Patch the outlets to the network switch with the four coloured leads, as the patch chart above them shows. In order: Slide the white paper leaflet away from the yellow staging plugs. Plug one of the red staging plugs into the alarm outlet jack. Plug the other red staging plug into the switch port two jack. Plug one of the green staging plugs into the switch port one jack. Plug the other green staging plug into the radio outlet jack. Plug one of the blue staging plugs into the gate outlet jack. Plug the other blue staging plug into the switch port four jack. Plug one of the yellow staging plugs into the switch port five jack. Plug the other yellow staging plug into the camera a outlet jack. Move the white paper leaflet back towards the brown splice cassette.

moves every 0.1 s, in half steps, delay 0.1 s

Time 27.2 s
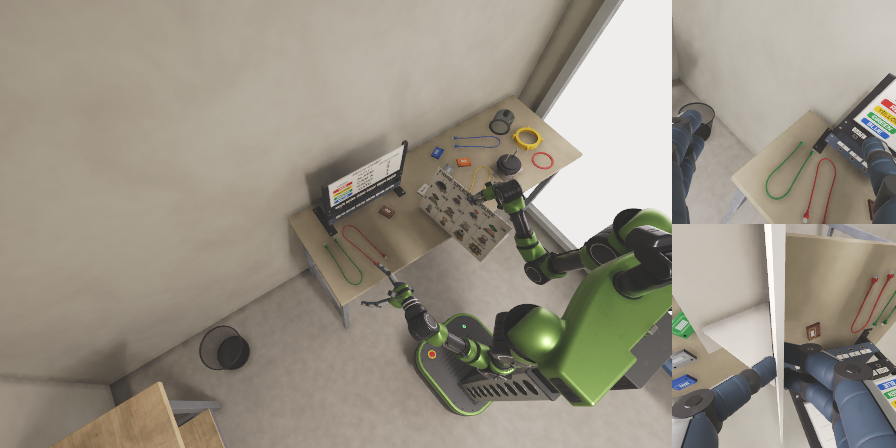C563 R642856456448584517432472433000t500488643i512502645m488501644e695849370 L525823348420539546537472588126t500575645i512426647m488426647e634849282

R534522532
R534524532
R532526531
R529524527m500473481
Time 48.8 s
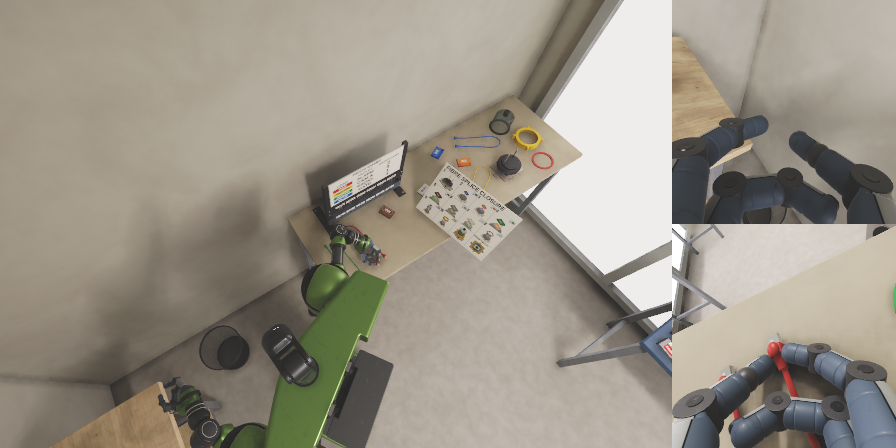C563 R535922409549569447413534463000t500485646i512507643m488478597e489860350 L343836262412539528518473594000t500513645i512479647m488521597e463862220

hold
Rt500509497
Rt500513496
hold
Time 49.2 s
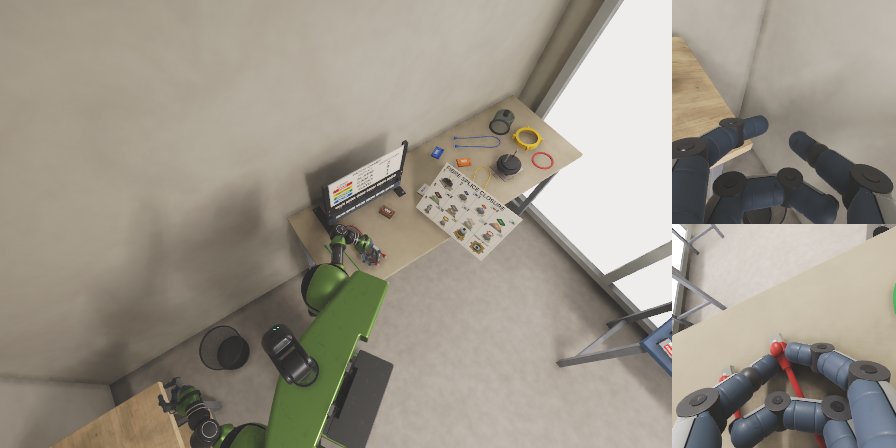C563 R535922409550569447414534463000t500487646i512509643m488478597e489860350 L343836262412539528518473594000t500513645i512479647m488521597e463862220

hold
Ri500478487
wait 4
R501498498
R501490498
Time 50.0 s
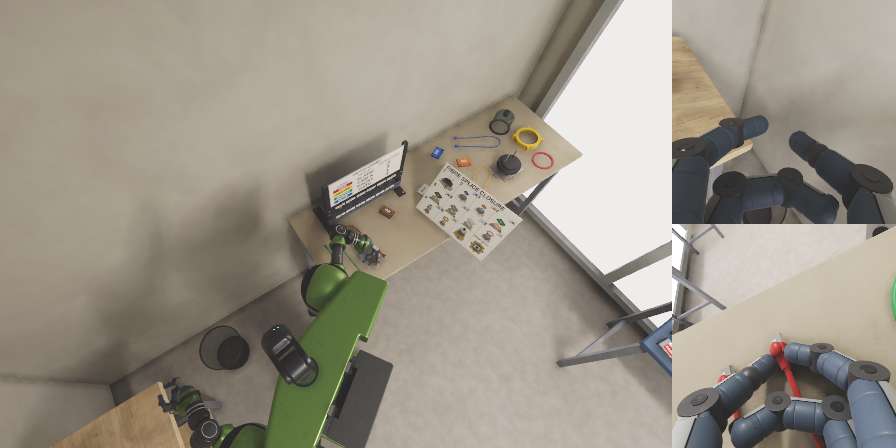C563 R534922409550569448414534463000t500486647i512509643m488478597e489860350 L343836261412539528518473594000t500513645i512479647m488521597e463862220

R502470496
R502446496
R499428497504500502500
R496420498508502506500
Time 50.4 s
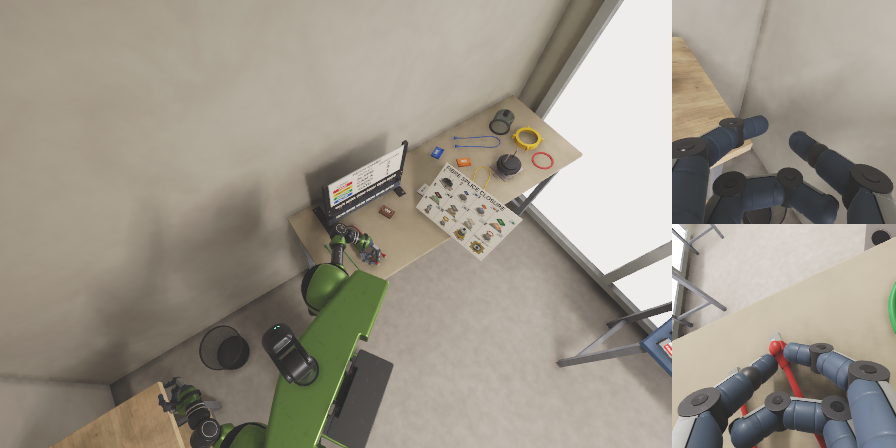C563 R534919409549569447413533463000t500486647i512509643m488478597e489861348 L343836262412539528518473594000t500513645i512479647m488521597e463862220

R491428496515504514500
R487442494521508521500
R483460494527510526500
R479474492532510531500
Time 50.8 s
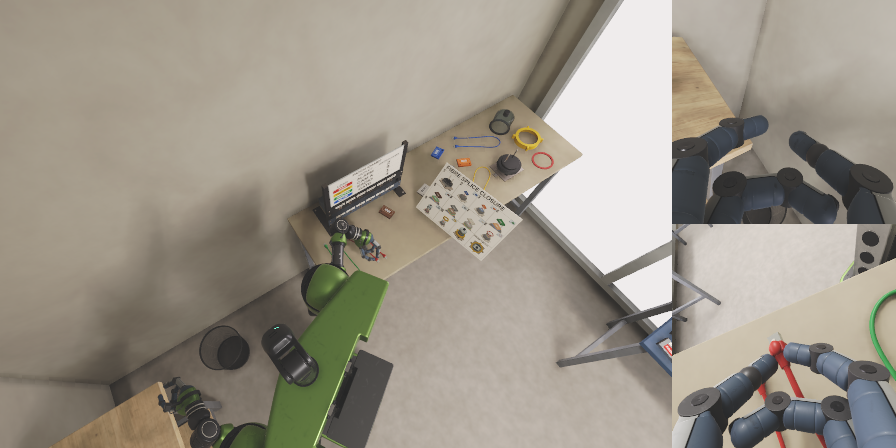C563 R533906409543577453410530467000t500486647i512508643m488478597e489862343 L343836262412539528518473594000t500513645i512479647m488521597e463862220

R477482493532510535500
R476482490531512537500
R475482492530512539500
R475482492530512539500
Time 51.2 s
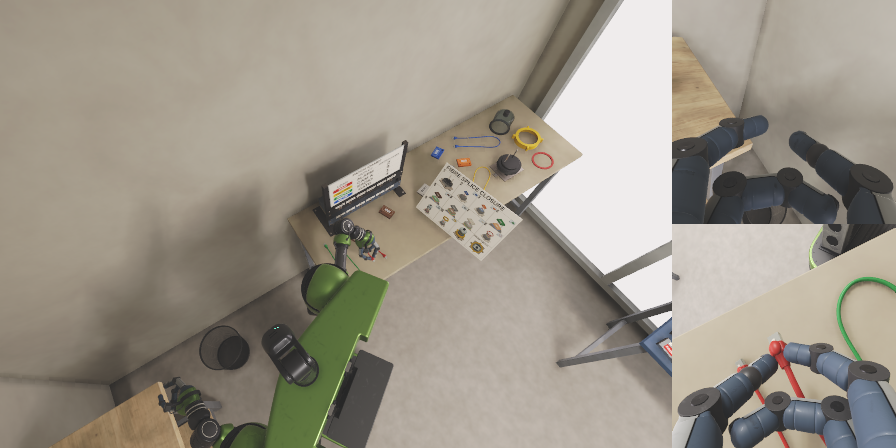C563 R528902408522592467404515478000t500486647i512508643m488478597e489863337 L343836262412539528518473594000t500513645i512479647m488521597e463862220

R474482494529512541500
R472482493526512542500
R470482492526510543500
R471482491523510544500
